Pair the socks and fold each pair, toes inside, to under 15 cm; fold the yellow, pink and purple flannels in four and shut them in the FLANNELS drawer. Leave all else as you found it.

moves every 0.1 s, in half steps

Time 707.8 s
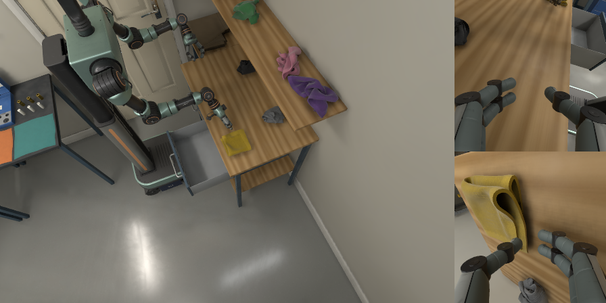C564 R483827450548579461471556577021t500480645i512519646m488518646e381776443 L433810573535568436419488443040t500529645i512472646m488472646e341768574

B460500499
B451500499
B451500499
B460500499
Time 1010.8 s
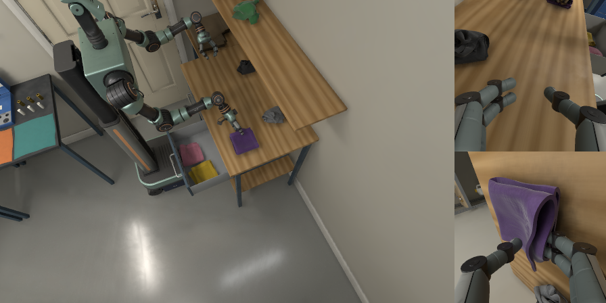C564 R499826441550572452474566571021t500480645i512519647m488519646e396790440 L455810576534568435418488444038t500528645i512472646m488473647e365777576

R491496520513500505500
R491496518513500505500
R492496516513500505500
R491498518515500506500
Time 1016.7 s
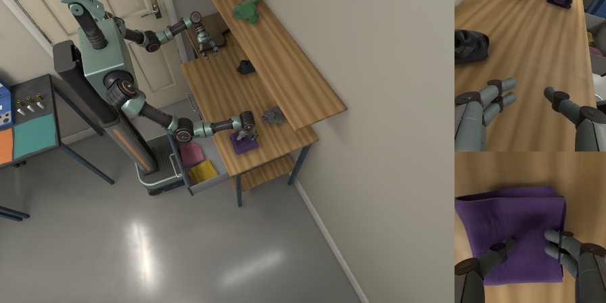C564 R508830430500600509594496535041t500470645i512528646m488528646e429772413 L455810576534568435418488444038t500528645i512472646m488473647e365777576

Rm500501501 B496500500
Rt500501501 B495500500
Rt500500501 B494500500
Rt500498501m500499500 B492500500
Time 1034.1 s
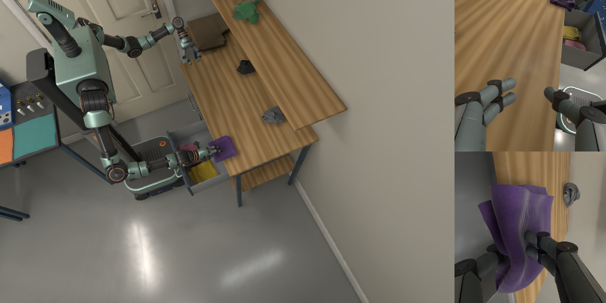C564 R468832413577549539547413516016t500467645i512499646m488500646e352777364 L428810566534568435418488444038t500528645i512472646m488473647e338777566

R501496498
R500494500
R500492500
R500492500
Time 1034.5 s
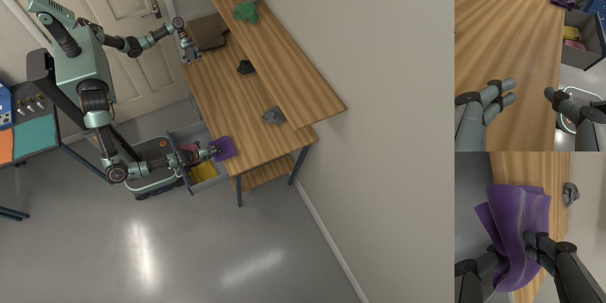C564 R468831413577550539548414517014t500467645i512497645m488498646e352776363 L428810566534568435418488444038t500528645i512472646m488473647e338777566

R502492501t500503500
R502490501
R502490501
hold
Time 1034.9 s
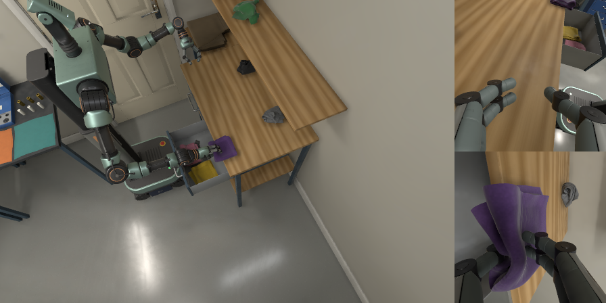C564 R469829413577550539548414517013t500467645i512496645m488497645e353776363 L428810566534568435418488444038t500528645i512472646m488473647e338777566

R499494502
hold
hold
hold
R500488500
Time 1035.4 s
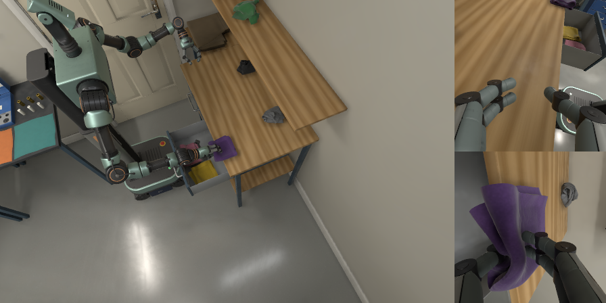C564 R469829414577550539548414517013t500467645i512496645m488497645e353776363 L428810566534568435418488444038t500528645i512472646m488473647e338777566

R502476501
R503470503
R503472503
R505470504499500504500
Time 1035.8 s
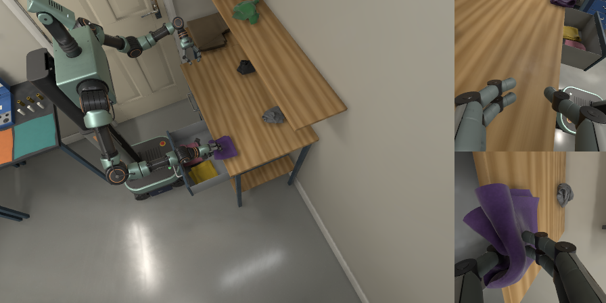C564 R470824414577550539548414517012t500467645i512496645m488497645e354773360 L428810566534568435418488444038t500528645i512472646m488473647e338777566

R506468502497500509500
R508464503496500511500
R508466503496500511500
R507466505496500511500
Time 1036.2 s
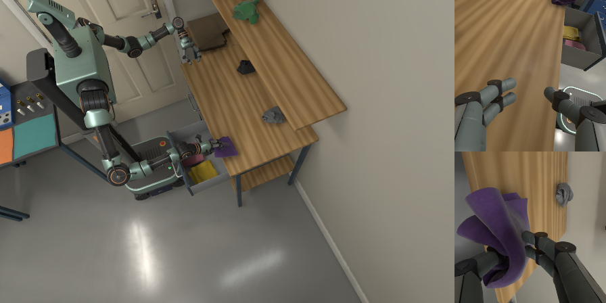C564 R472818415573557538554418519012t500467645i512496645m488496645e359769357 L428810566534568435418488444038t500528645i512472646m488473647e338777566

R505468504496500511500
R502478501
hold
hold
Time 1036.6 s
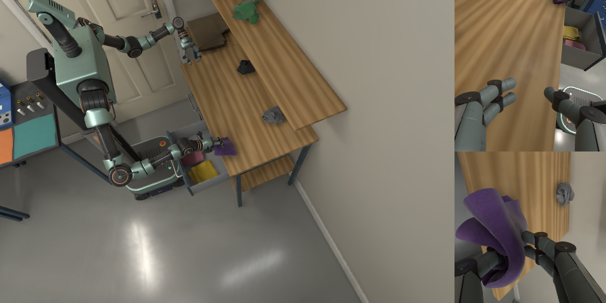C564 R473814415570561537558421520012t500467645i512496645m488496645e362767355 L428810566534568435418488444038t500528645i512472646m488473647e338777566

hold
hold
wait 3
R489488496495500509500
R480478491492502516500
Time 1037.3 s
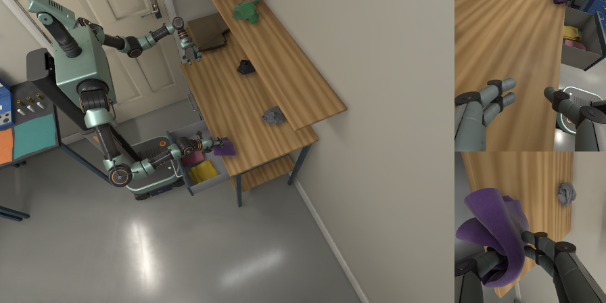C564 R471813414568565535561424522012t500467645i512496644m488496645e363766355 L428810566534568435418488444038t500528645i512472646m488473647e338777566

R474472488491502520500
R473478488491502518500
R469494486493500514500
R465510485496500511500i500498499
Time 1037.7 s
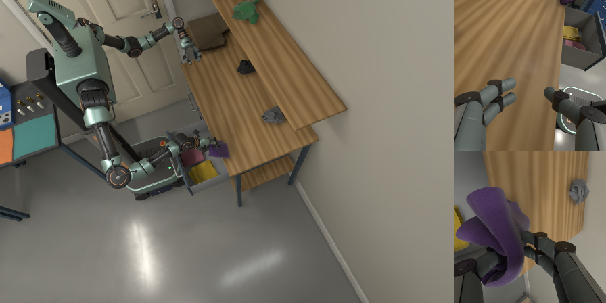C564 R466811411560574531570433526012t500466645i512496644m488496644e367755348 L428810566534568435418488444038t500528645i512472646m488473647e338777566

R464518482497502509500
R462518482497502509500
R462520482495500509500
R463522484495500507500
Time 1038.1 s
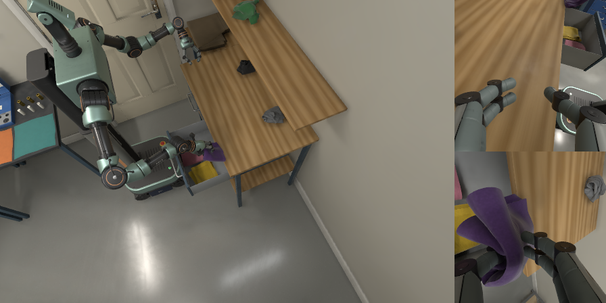C564 R458815408555579528574439527012t500466645i512495644m488495644e366747344 L428810566534568435418488444038t500528645i512472646m488473647e338777566

R474528488
R484536492501500498500
R491538495502500494500
R491540495500502494500
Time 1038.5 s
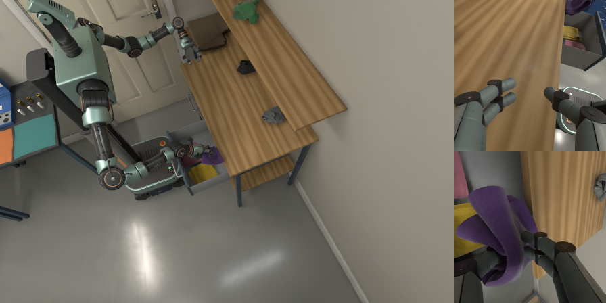C564 R455823406556578528573437526012t500466645i512495644m488495644e362752345 L428810566534568435418488444038t500528645i512472646m488473647e338777566

R492538497500502494500
R492540497500502494500
R491540495500500494500
R491536495500500494500
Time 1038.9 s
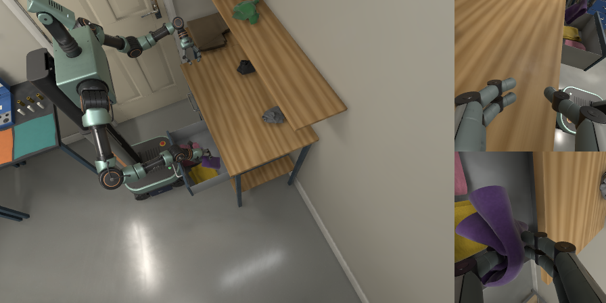C564 R454832405560575528571434526012t500466645i512495644m488496644e355762350 L428810566534568435418488444038t500528645i512472646m488473647e338777566

R492522497
hold
R498498499
hold
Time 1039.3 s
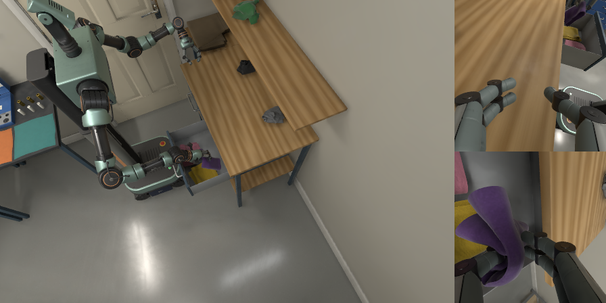C564 R454834405561575528570433525012t500466645i512495644m488496644e353764352 L428810566534568435418488444038t500528645i512472646m488473647e338777566

hold
R498498499
hold
hold
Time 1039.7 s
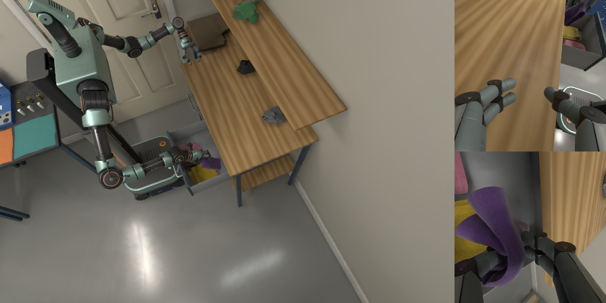C564 R454834405561575528570434525012t500466645i512495644m488496644e353764352 L428810566534568435418488444038t500528645i512472646m488473647e338777566

hold
hold
hold
hold
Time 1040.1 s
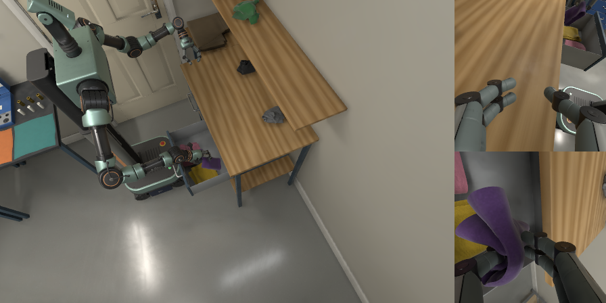C564 R454834405561575528570434525012t500466645i512495644m488496644e353764352 L428810566534568435418488444038t500528645i512472646m488473647e338777566

hold
hold
hold
hold
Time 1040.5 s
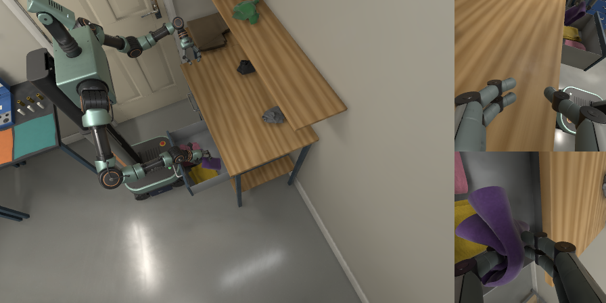C564 R454834405561575528570434525012t500466645i512495644m488496644e353764352 L428810566534568435418488444038t500528645i512472646m488473647e338777566

hold
hold
hold
hold
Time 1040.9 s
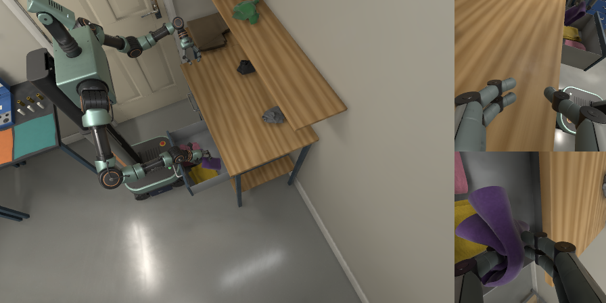C564 R454834405561575528570434525012t500466645i512495644m488496644e353764352 L428810566534568435418488444038t500528645i512472646m488473647e338777566

hold
R500498500
R504506501501500496500
R509514503503500492500
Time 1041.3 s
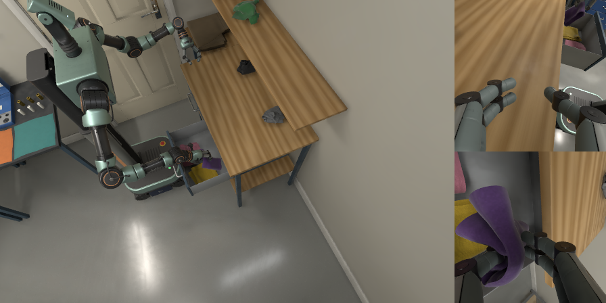C564 R454835405562574528569432525012t500466645i512495644m488496644e352765353 L428810566534568435418488444038t500528645i512472646m488473647e338777566

R511520504503500491500
R511520504503500491500
R511518504503500491500
R511518504503500491500
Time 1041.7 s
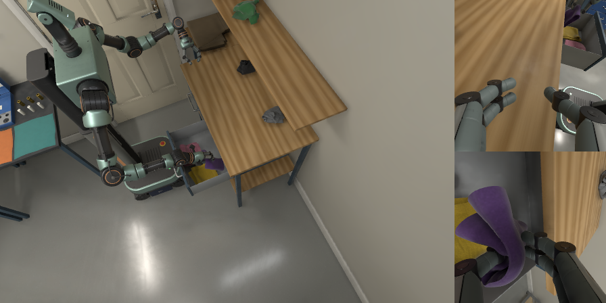C564 R458840406566569530565427523012t500467645i512496644m488496645e350772358 L428810566534568435418488444038t500528645i512472646m488473647e338777566

R511520504503500491500
R511522504503500491500
R509520503503500492500
R509520505503500492500
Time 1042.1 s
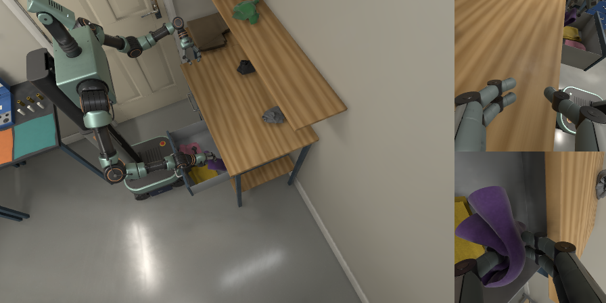C564 R460845407570564532560423522012t500467645i512496644m488496645e349777364 L428810566534568435418488444038t500528645i512472646m488473647e338777566

R509522505503500492500
R509520503503500492500
R506510502
hold
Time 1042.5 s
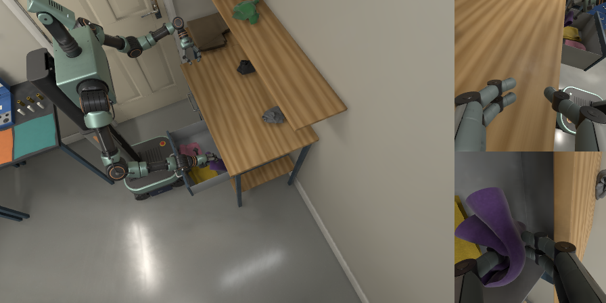C564 R462848408573561532557421521012t500467645i512496644m488496645e350780369 L428810566534568435418488444038t500528645i512472646m488473647e338777566

hold
R498498499
hold
hold
hold
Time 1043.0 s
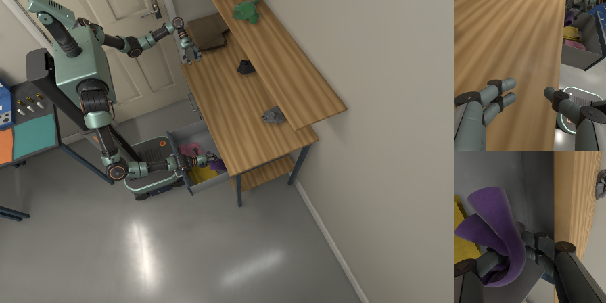C564 R462848408573561532557421521012t500467645i512496644m488496645e350780369 L428810566534568435418488444038t500528645i512472646m488473647e338777566

hold
hold
hold
hold
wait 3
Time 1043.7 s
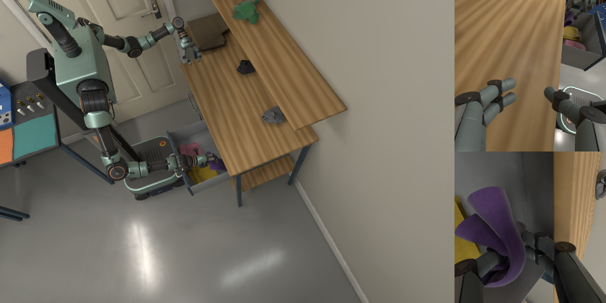C564 R462848408573561532557421521012t500467645i512496644m488496645e350780369 L428810566534568435418488444038t500528645i512472646m488473647e338777566

R498506499
R496514499
R489512496499500502500
R482506491498500506500
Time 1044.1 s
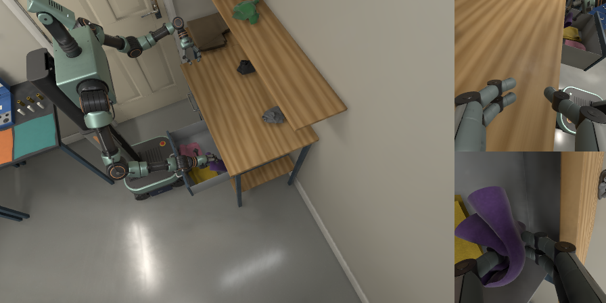C564 R461851407572561532558421521012t500467645i512496644m488496645e349781369 L428810566534568435418488444038t500528645i512472646m488473647e338777566

R478502490497500509500
R478502490497500509500
R478502490497500509500
R478502490497500509500
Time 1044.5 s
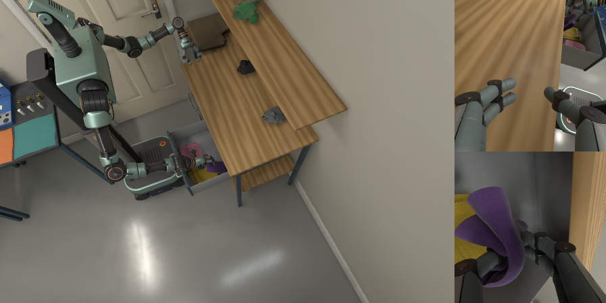C564 R457852405568567531563425523012t500467645i512496644m488496645e348779366 L428810566534568435418488444038t500528645i512472646m488473647e338777566

R480502491497500509500
R480504491497500508500
R481506489497500508500
R481506489497500509500
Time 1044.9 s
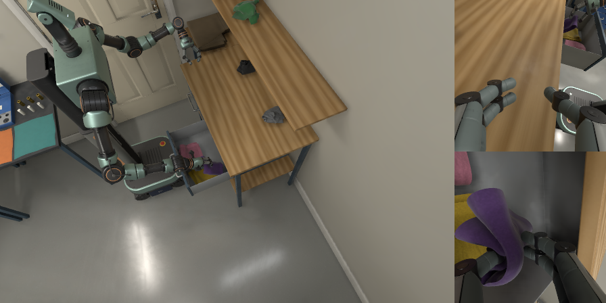C564 R453853403564571529567430524012t500466645i512496644m488495644e347777364 L428810566534568435418488444038t500528645i512472646m488473647e338777566

R480506491497500509500
R480506491497500508500
R488504493498500506500
hold
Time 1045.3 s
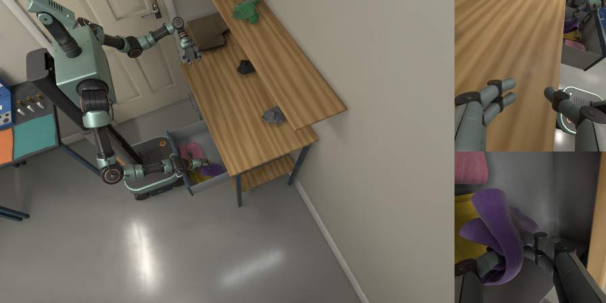C564 R450855401559575528571435526012t500466645i512495644m488495644e347775362 L428810566534568435418488444038t500528645i512472646m488473647e338777566

hold
hold
hold
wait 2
R495500496499500504500
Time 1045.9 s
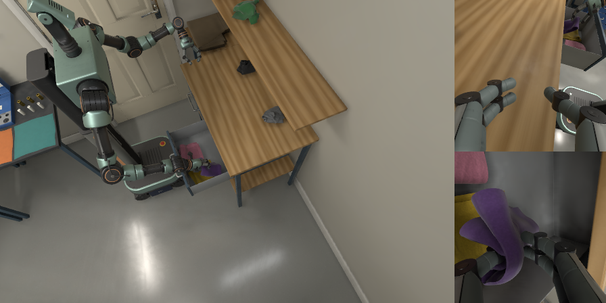C564 R450855401559576527571435526012t500466645i512495644m488495644e347776363 L428810566534568435418488444038t500528645i512472646m488473647e338777566

R491504495497500508500
R489508494497500509500
R490508492497500509500
R490508492497500509500
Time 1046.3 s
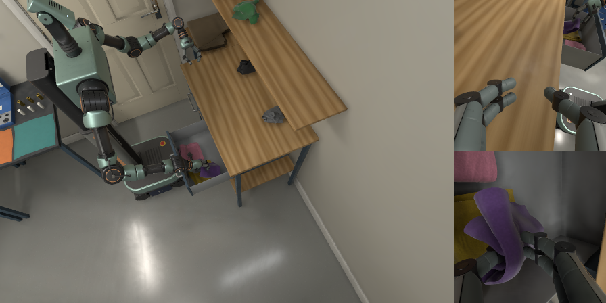C564 R448857400554580526576440527012t500466645i512495644m488495644e348775362 L428810566534568435418488444038t500528645i512472646m488473647e338777566

R490508492497500509500
R489508494497500509500
R491508495497500509500
R492508493497500509500
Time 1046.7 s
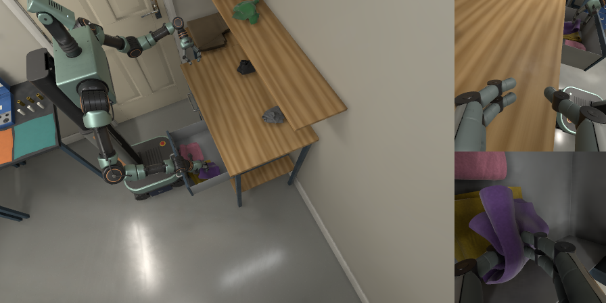C564 R446859398548584524579446528012t500466645i512495644m488495644e349776363 L428810566534568435418488444038t500528645i512472646m488473647e338777566

R492508493496500511500
R494508493496500511500
R493508495497500509500
R495504496498500506500
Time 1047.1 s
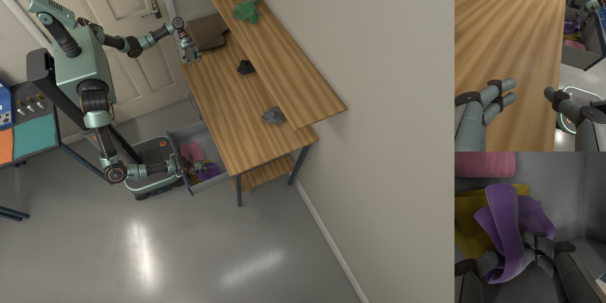C564 R445861397542588522583453530012t500466645i512495644m488495644e350776364 L428810566534568435418488444038t500528645i512472646m488473647e338777566

hold
hold
hold
R495504496498500506500
R492510493496500511500
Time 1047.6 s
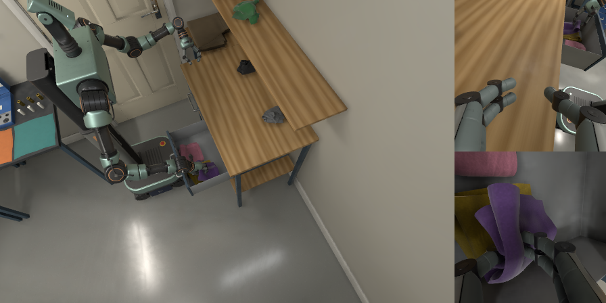C564 R445862396541589521584455530012t500466645i512495644m488495644e351777364 L428810566534568435418488444038t500528645i512472646m488473647e338777566

R492512493495500513500
R492512493495500513500
R492512493493500512500
R491512495493500512500
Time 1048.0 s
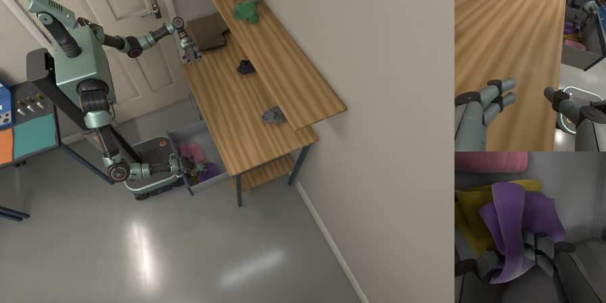C564 R443865395532593517588464532012t500466645i512495644m488495644e353778366 L428810566534568435418488444038t500528645i512472646m488473647e338777566

R493512495496500511500
R493512495496500511500
R495508496
hold
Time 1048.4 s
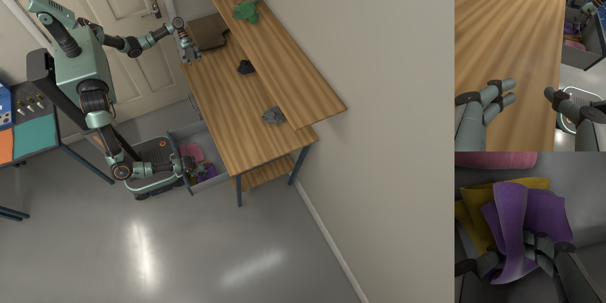C564 R442868394525596515590471533012t500466645i512495644m488495644e356780369 L428810566534568435418488444038t500528645i512472646m488473647e338777566

R498498499
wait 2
R498498499
R496498499i500507502m500507502
Rt500501500i500518503m500518503
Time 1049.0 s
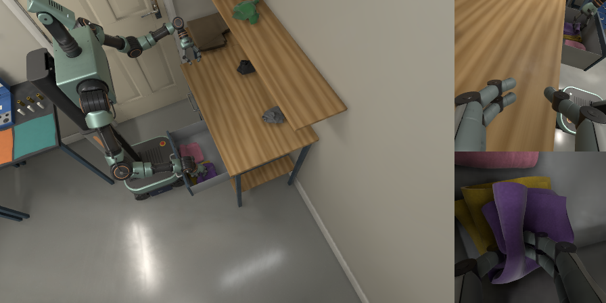C564 R441868394525596515590471533015t500467645i512498645m488499645e356780369 L428810566534568435418488444038t500528645i512472646m488473647e338777566

R496498499t500499500i500530502m500530502
R496498499i500532501m500532501
R494498498
Ri500512500m500512500
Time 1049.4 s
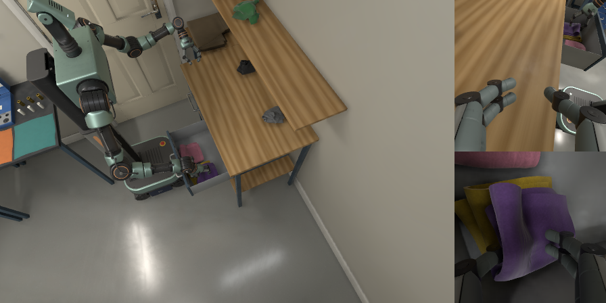C564 R441868393525596515590471533048t500465645i512531647m488531647e355780368 L428810566534568435418488444038t500528645i512472646m488473647e338777566

R496498499
R496498501
hold
hold
R498498499
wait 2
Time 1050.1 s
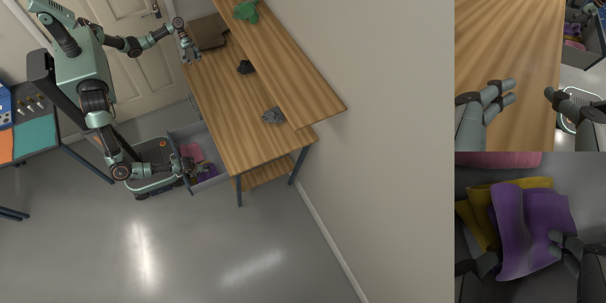C564 R440868393525596515590471533051t500465645i512533647m488533647e355779368 L428810566534568435418488444038t500528645i512472646m488473647e338777566

R496498499497500509500
R492496497493500519500
R492496499492500523500
R492496499492500523500
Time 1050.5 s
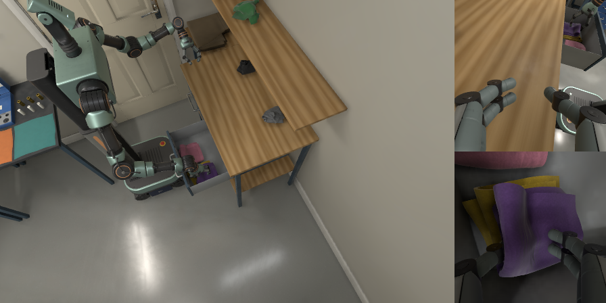C564 R439868393515598511593482533051t500465645i512533647m488533647e358781370 L428810566534568435418488444038t500528645i512472646m488473647e338777566

R494488500495500519500
R496480499494500517500
R496474499494500517500
R497472501494500515500
